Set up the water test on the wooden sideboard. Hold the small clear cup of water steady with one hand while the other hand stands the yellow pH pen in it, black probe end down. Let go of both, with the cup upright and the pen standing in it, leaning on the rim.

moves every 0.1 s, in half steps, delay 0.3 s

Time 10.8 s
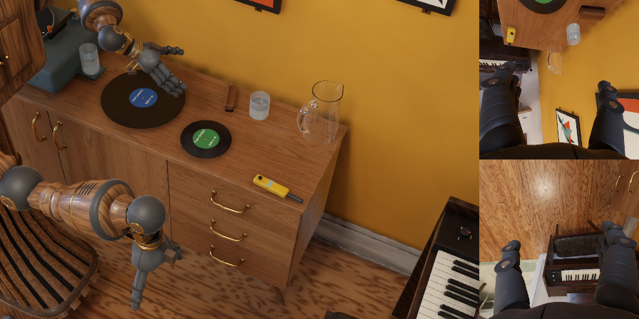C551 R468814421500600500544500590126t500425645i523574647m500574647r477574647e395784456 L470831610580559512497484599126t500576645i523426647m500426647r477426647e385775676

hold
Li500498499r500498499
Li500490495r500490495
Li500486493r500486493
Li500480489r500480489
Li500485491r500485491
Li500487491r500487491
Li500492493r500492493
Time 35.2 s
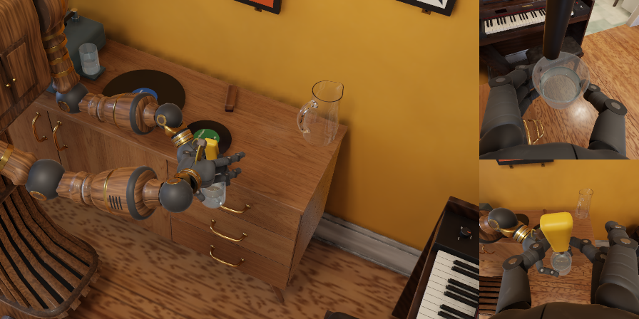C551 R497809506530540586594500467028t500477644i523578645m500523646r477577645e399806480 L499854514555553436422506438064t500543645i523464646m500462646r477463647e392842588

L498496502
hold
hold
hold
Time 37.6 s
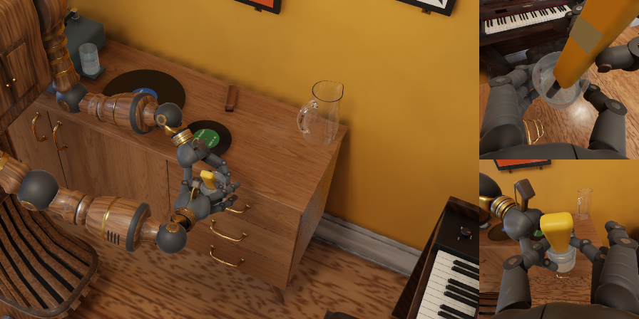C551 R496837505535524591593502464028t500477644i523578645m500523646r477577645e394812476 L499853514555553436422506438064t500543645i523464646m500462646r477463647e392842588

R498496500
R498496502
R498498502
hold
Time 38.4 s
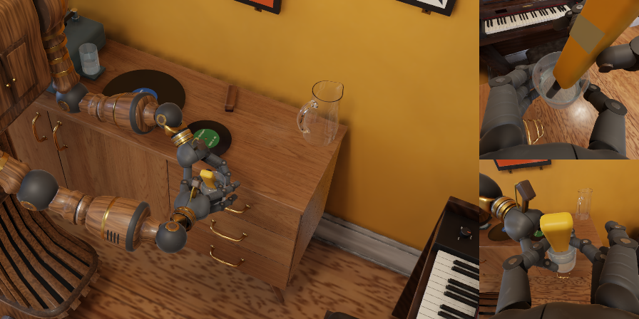C551 R495837505535524591593502464028t500477644i523578645m500523646r477577645e394812477 L499853514555553436422506438064t500543645i523464646m500462646r477463647e392842588

R498498496
R496496490t500499500m500501500
R492492482i500502499m500499500r500502499
R488484468t500490500i500510495m500508500r500510495
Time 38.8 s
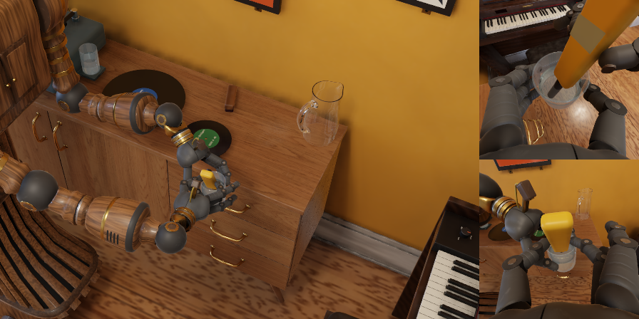C551 R495836504535524591593502464032t500476645i523578645m500525647r477577645e394812476 L499853514555553436422506438064t500543645i523464646m500462646r477463647e392842588

R483476456t500478499i500515491m500519499r500514493
R479464446t500474500i500515491m500526499r500517490
R475454442t500473500i500513491m500526500
R477450442i500510492m500516500r500510493
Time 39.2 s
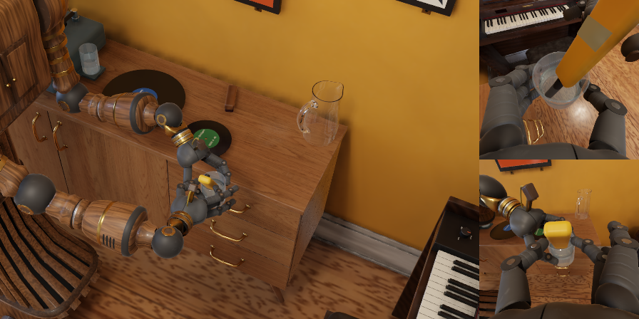C551 R493833498535524591593502464048t500467645i523586641m500533647r477585641e392814473 L499853514555553436422506438064t500543645i523464646m500462646r477463647e392842588

R479454448i500507494m500508500r500507494
R485466464r500505496 L502498506500498500500
R492478478 L504500516500494500500
R496488492 L506502530500490500500
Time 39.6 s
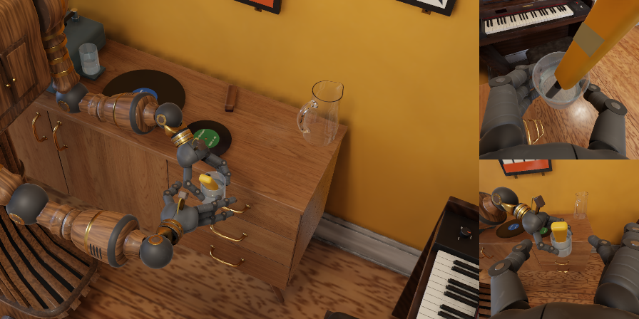C551 R488823484535524591593501464098t500442645i523601630m500557647r477600631e389814466 L499853514555553436422506438064t500543645i523464646m500462646r477463647e392842588

R498496498 L509504544500488500500
L513508560500482500500
L519510572500478500500
L521510584500474500500
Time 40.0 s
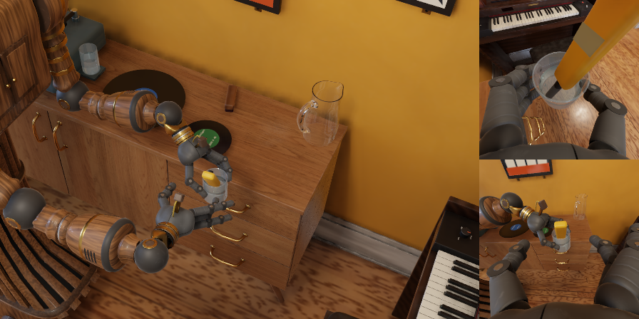C551 R487821482535524591593502464099t500441645i523602630m500558647r477602629e389814464 L501854520559553439426506433064t500543645i523464646m500462646r477463647e391843592

L523514592500472500500
L525514594500472500500
L525512594500470500500
L523512594500470500500
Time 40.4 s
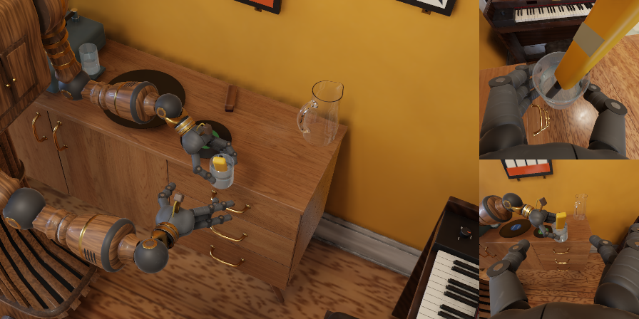C551 R487821482535524591593502464099t500441645i523602630m500558647r477602629e389814464 L507858541570554453442505419064t500543645i523464646m500462646r477463647e391842606

L523514594500470498500
L525514594502470498500
L525514594502470500500
L525514594500470500500
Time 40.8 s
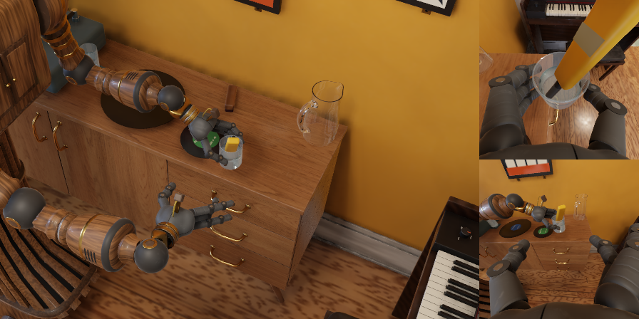C551 R487821482535524591593502464099t500441645i523602630m500558647r477602629e389814464 L513861562579553470462505408064t500543645i523464646m500462646r477463647e392839620

L525514594500470500500
L525514594502470500500
L525512594502472500500
L525512594500470500500
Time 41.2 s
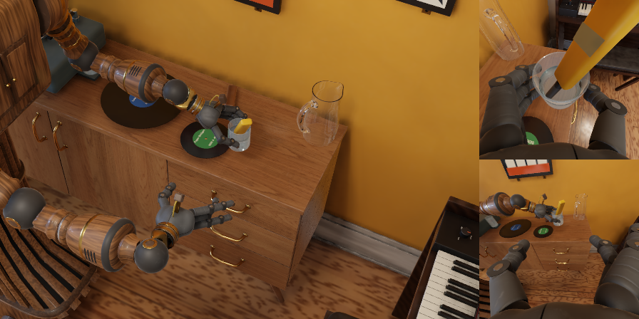C551 R487821482535524591593502464099t500441645i523602630m500558647r477602629e389814464 L520865583584554488483505402064t500543645i523464646m500462646r477463647e395835631

L525512594500470500500
L525512592500470500500
L525514592500470500500
L525514594502470500500
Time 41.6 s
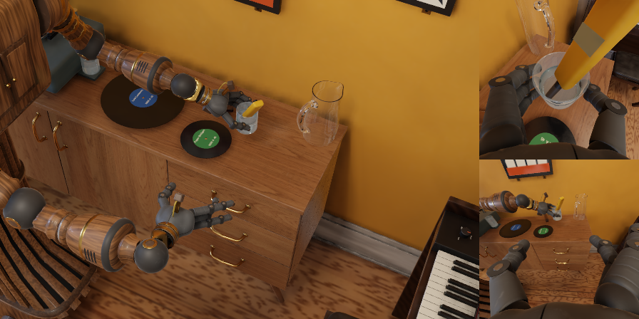C551 R487821482535524591593502464099t500441645i523602630m500558647r477602629e389814464 L526868605584554507505505400064t500543645i523464646m500462646r477463647e399830638

L527512594502472498500
L527514590500472498500
L523518584500474500500
L519526566500478500500
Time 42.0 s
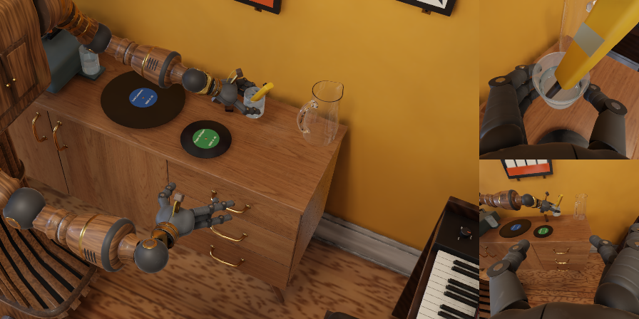C551 R487821482535524591593502464099t500441645i523602630m500558647r477602629e389814464 L531871623581553523524505403064t500543645i523464646m500462646r477463647e405827641

L513536548500484500500
L506548526500490500500
L500554510
L498556502
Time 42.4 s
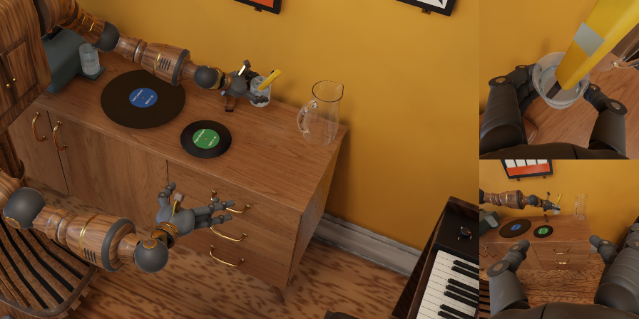C551 R487821482535524591593502464099t500441645i523602630m500558647r477602629e389814464 L536877639576554536540505408064t500543645i523464646m500462646r477463647e411826638

L498552500
L498538498
L498528500
L498518500
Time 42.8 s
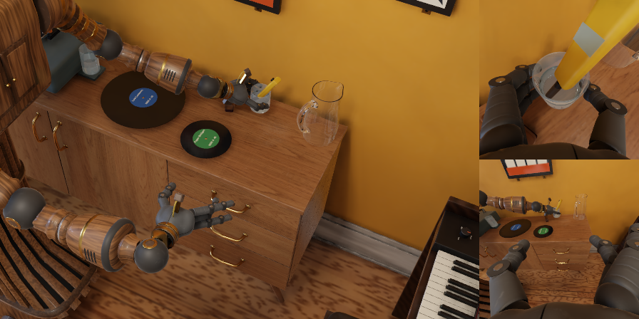C551 R487821482535524591593502464099t500441645i523602630m500558647r477602629e389814464 L537891640576554538542505409064t500543645i523464646m500462646r477463647e413829631

L498512498
L498508498
L498506500
hold
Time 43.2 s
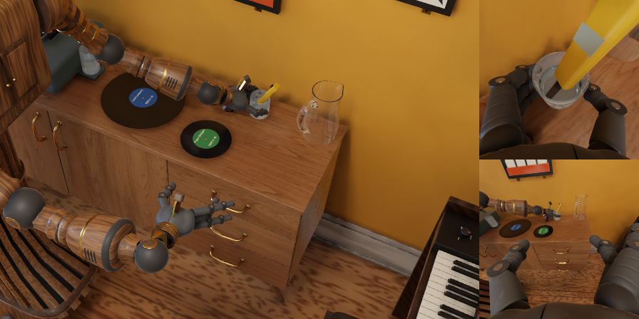C551 R487821482535524591593502464099t500441645i523602630m500558647r477602629e389814464 L537895640576554537541505409064t500543645i523464646m500462646r477463647e414829628

hold
hold
L498498500t500492500i500502500m500502500r500502500
Lt500503501i500490501m500492501r500491501
